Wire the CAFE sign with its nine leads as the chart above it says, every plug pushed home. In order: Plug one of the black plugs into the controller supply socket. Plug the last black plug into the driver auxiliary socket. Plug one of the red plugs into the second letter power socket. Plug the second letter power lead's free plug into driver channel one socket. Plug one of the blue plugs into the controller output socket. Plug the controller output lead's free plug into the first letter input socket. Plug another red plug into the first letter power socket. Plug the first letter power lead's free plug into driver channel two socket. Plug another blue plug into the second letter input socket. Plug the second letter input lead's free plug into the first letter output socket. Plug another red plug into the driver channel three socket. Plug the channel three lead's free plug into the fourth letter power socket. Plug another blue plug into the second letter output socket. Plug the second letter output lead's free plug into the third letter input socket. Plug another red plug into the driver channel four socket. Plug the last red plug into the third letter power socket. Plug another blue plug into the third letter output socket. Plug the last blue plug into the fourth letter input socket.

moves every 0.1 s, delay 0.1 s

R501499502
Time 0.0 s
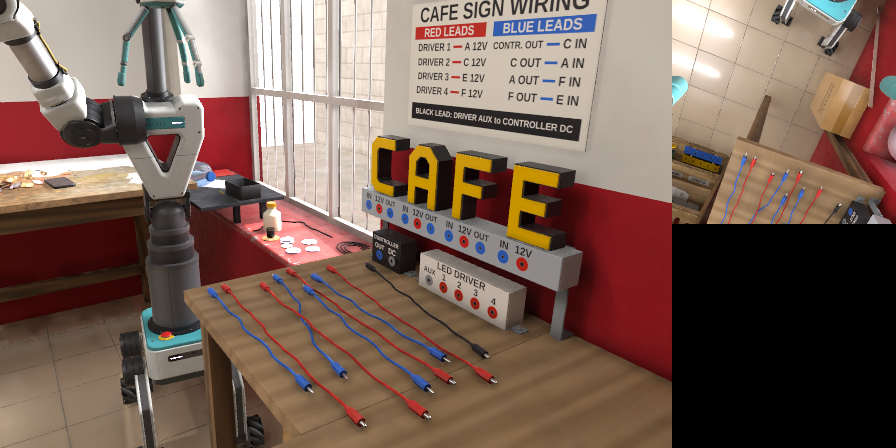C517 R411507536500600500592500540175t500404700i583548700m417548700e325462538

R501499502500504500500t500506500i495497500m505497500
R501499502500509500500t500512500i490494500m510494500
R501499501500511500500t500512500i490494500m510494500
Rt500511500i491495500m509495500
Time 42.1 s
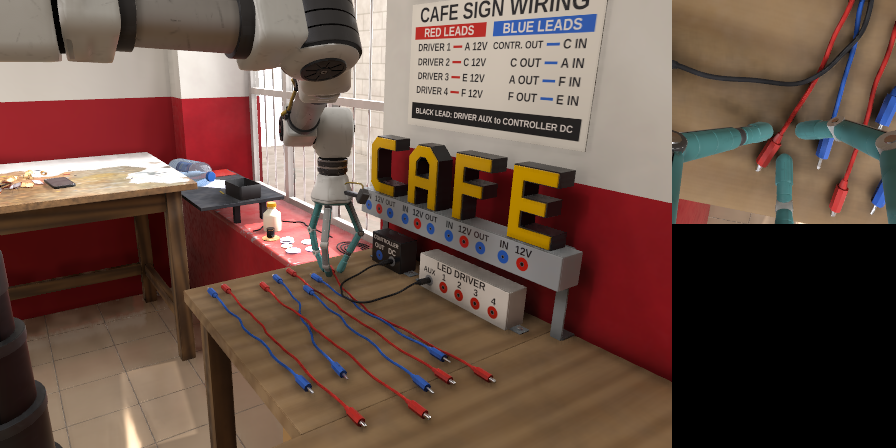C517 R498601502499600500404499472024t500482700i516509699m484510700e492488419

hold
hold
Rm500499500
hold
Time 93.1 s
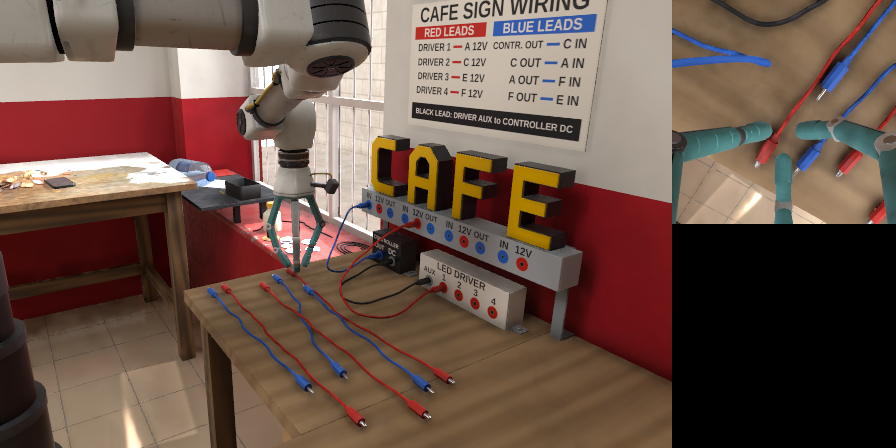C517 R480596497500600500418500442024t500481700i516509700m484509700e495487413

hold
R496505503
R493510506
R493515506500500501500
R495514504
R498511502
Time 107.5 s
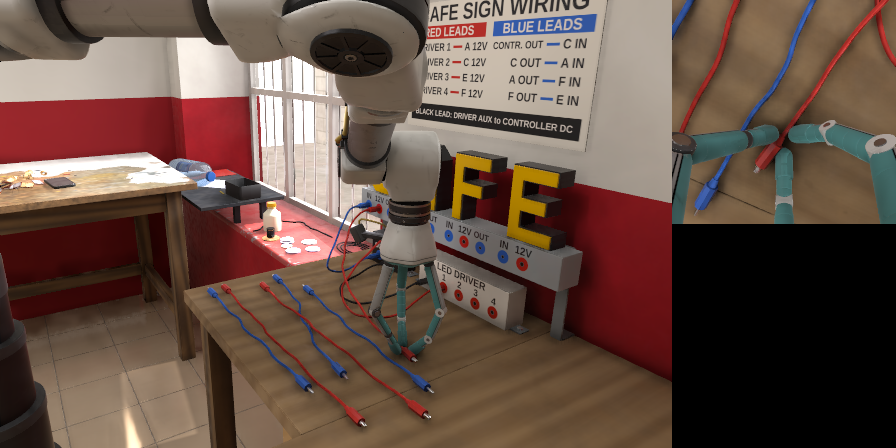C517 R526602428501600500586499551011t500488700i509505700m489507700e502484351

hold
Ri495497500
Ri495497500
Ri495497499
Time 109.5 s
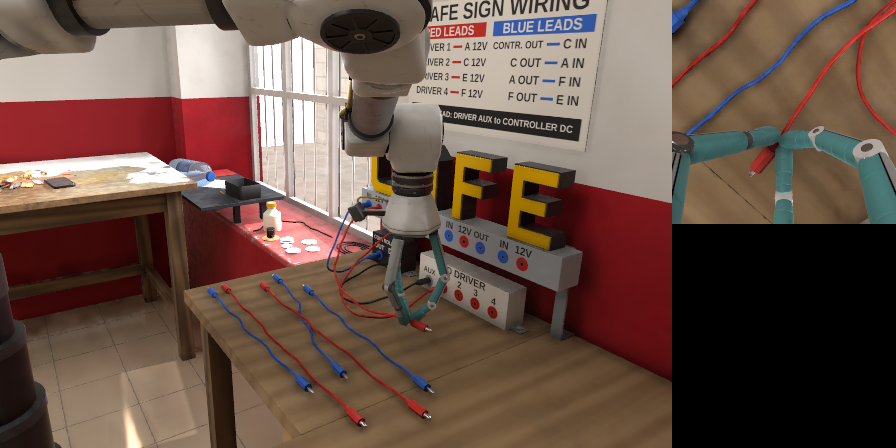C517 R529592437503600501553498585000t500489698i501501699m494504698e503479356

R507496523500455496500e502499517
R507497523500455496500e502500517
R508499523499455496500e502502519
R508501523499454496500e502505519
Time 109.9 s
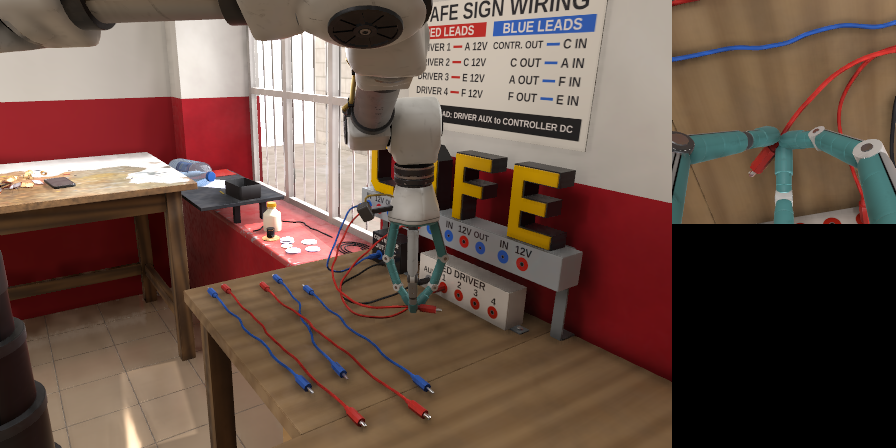C517 R532591444505600503504497600000t500489698i501501699m494504698e504479363

R510502524499455496500e502505522
R511504524499455496500e501504521
R512505523498460496500
R512507521498465496500
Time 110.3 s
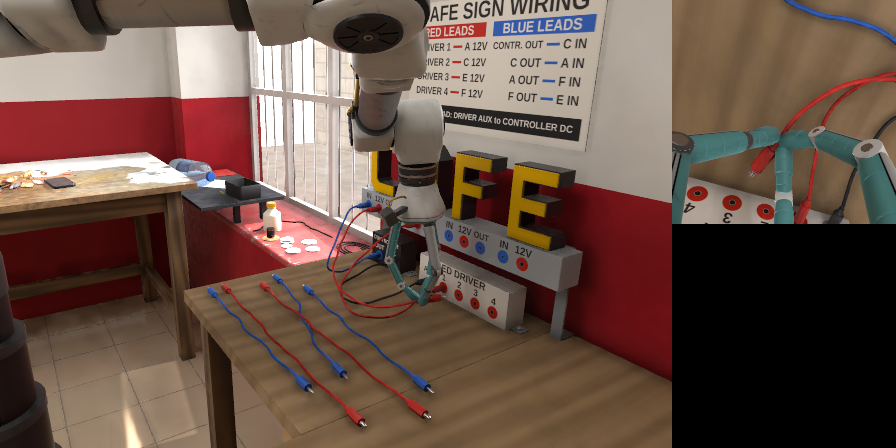C517 R536593452507600505455499589000t500489698i501501699m494504698e504480370

R512508519499474496500
R512509516499483497500
R509507511500491498500
R507505507
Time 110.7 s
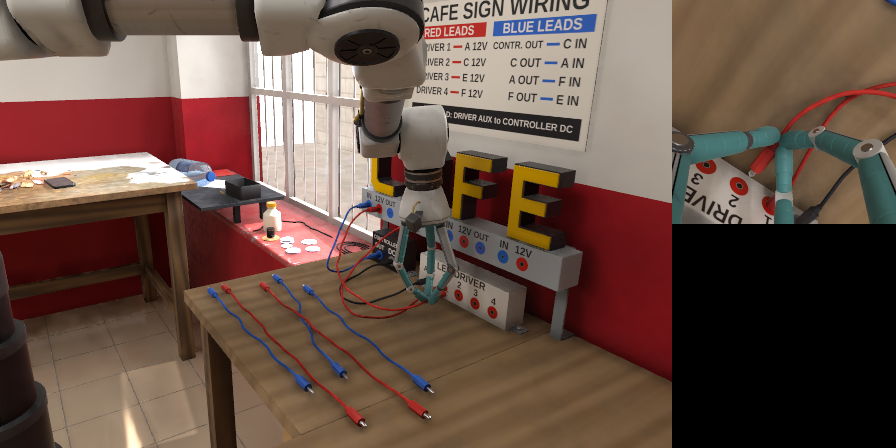C517 R541596458509599505435502576000t500489698i501501699m494504698e504483377

R503503504
hold
R499499501500500500500
hold
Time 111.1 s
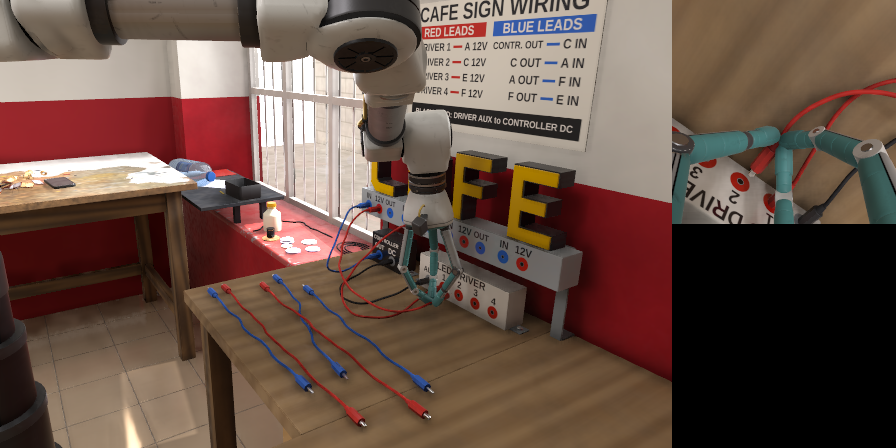C517 R542597459509599506434502575000t500489698i501501699m494504698e504484378

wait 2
R503499502500503500500
R506500504501505501500
R508501505
R507503506
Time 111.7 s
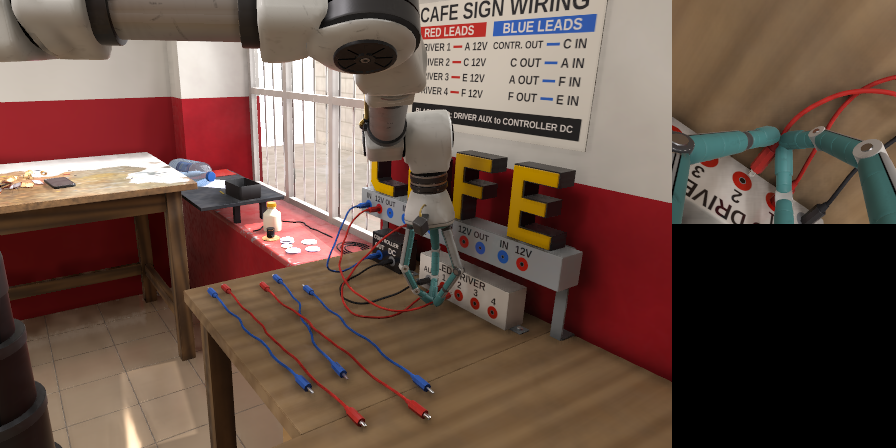C517 R543597460509599506436501577000t500489698i501501699m494504698e504485379

R505503506500501500500
R504503505
R503501504500500498500
R502499502501500497500
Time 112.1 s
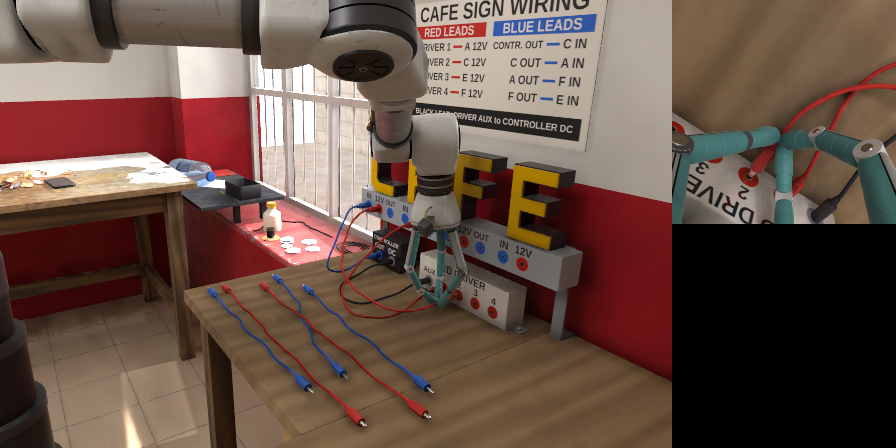C517 R546599462508599506437501578000t500489698i501501699m494504698e504487382

R502496502502500496500
R502494502503500496500
R502495502i483489491m515491493
R502496502t500515495i481488490m517490492
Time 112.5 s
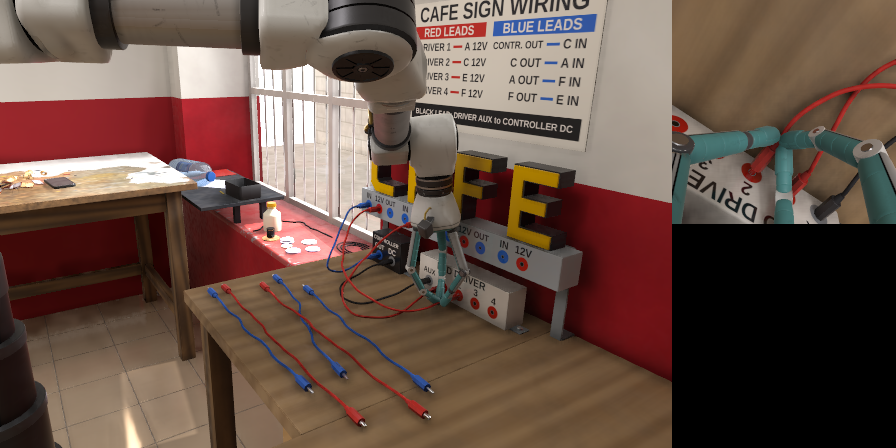C517 R546598462511599507437502578000t500489698i501501699m494504698e504486381

Rt500516494i478487488m520489491
Rt500517493i477486487m521488490
hold
hold
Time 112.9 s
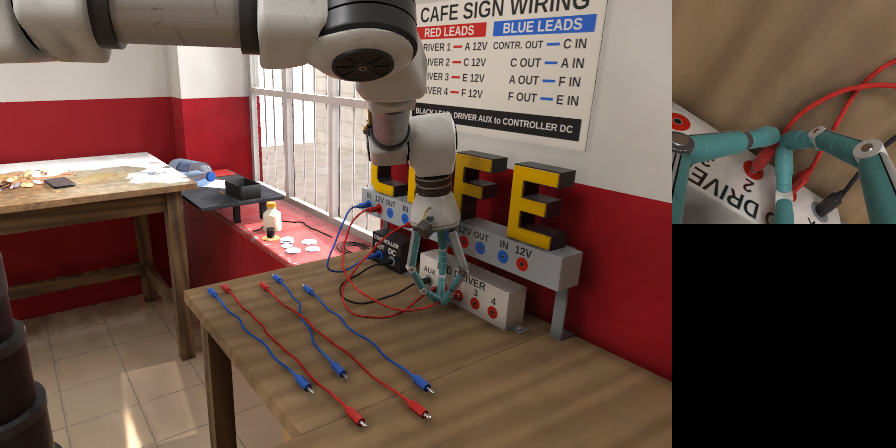C517 R546598462512599508437501578000t500489698i501501699m494503698e504486380

R502497502501500497500t500526488i467480479m532482482
R503497503503500495500t500533484i459476472m539478476e500496496
R505496504504500494500i459475471m539477475
R507496505505500493500t500533484
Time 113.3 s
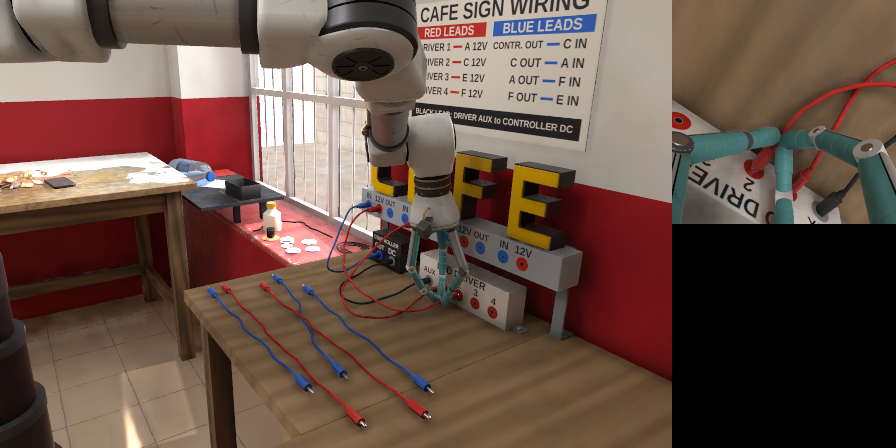C517 R547598462515598509437502578000t500490698i501501699m495503697e504485379

R508497506504500493500
R510498506504500493500
R507498506503500495500
R507496505
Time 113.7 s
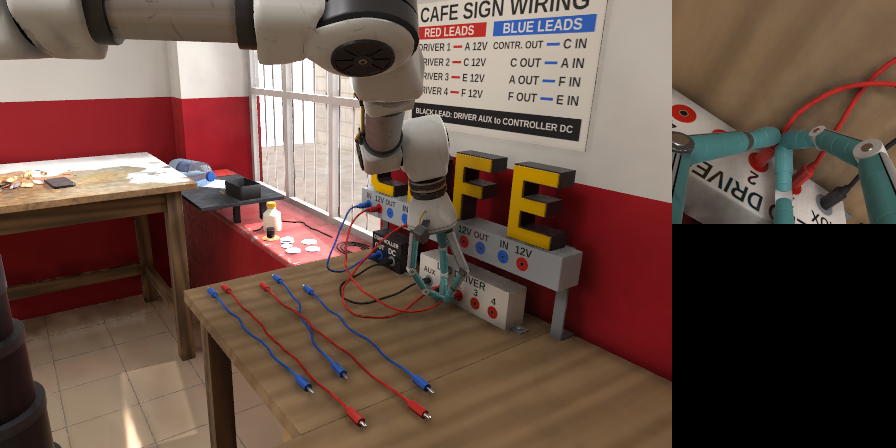C517 R548598463521597513438503578000t500490698i501501699m495503697e504485377

Ri458475471
hold
hold
R502495502t500530486i463478475m535480479
R498495500t500515494i482489489m518490491
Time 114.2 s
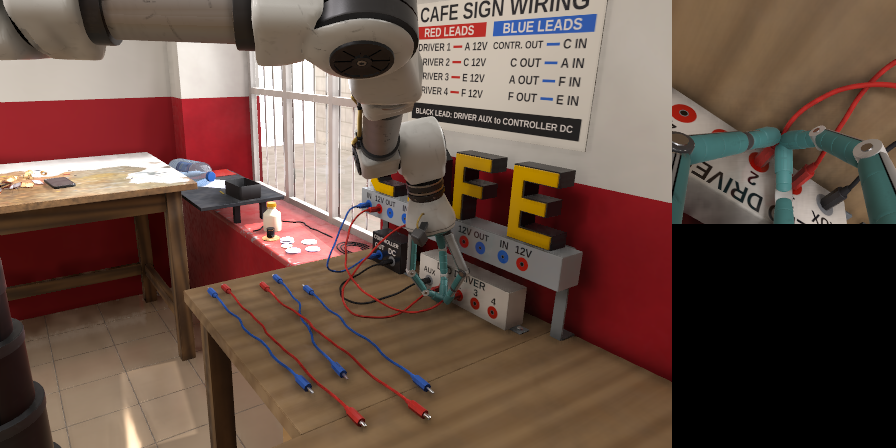C517 R548598463522597514438503578000t500490698i501501699m495503697e504486377

R495494498500500500500t500498500i506503499m497502500
R493493496499500503500t500492502i515508501m490506503
R489491494495500508500t500491502i517508501m490506502
R485490491492500512500
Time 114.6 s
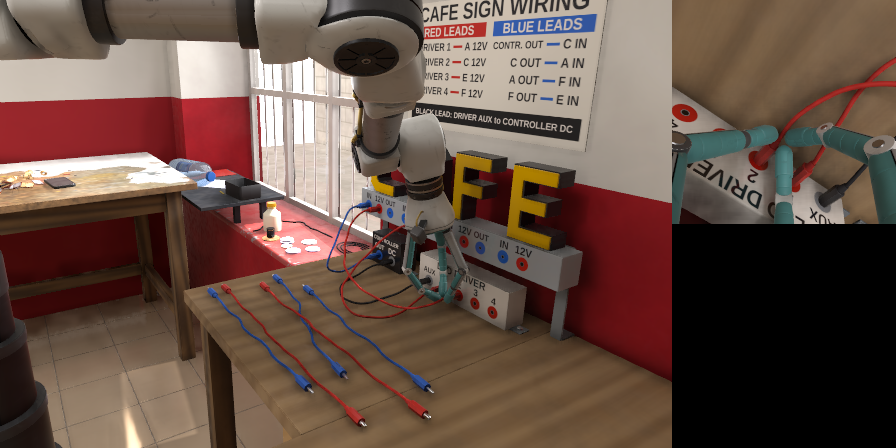C517 R546597462520597513438502578019t500483700i514508699m487508699e504484375

R487491494493500511500t500499500i503502500m498501500
Ri499500500
hold
hold
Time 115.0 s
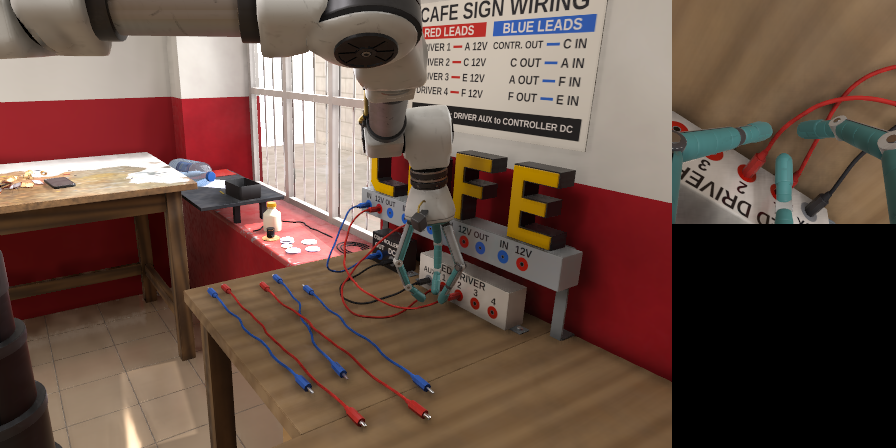C517 R543595460510599507438501578024t500482700i516509699m484509699e504483378

hold
R492493494500502500500
R486488486500507501500e500490482
R480482474501518502500e500485470
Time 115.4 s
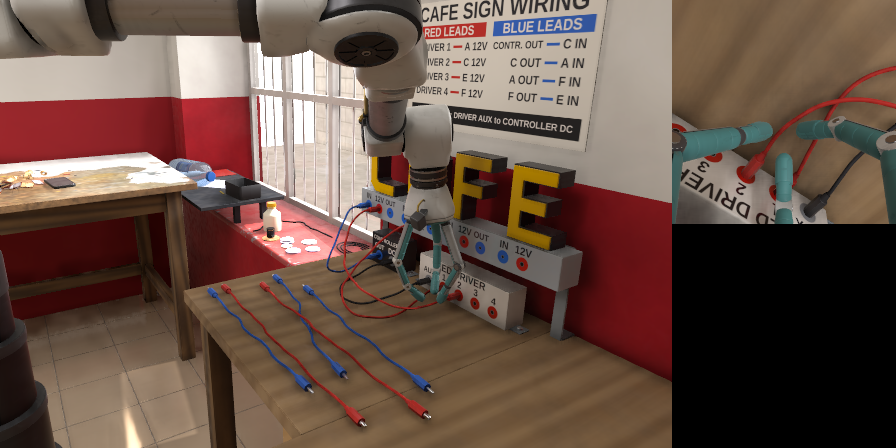C517 R541594458510599506439501580024t500482700i516509699m484509699e504482375

R478481466501530503500e499486464
R480482463502538504500e498488461
R483485463502542505500e498492462
R486488464502543505500e496495465
